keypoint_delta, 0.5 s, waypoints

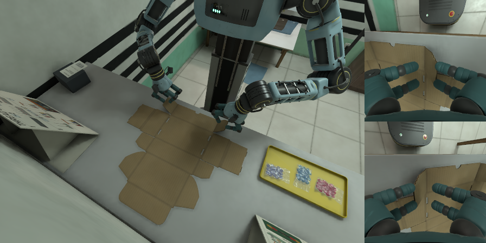R -58 606 533, 32 93 -18, 82 -36 -44, 26, tips 19 -23 108, 19 19 107, -19 19 107, -19 -23 108. L 161 606 415, -33 93 17, 82 37 -43, 25, tips 19 23 107, 19 -18 107, -19 -18 107, -19 23 107. Base. Camera 653, -1 82 57, 100 1 0

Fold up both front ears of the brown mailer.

R550499473526492489515487494t500502500i500501500m500501500r500503500 L452499525474492516484487510t500497500i500498501m500498501r500497500 B500500500
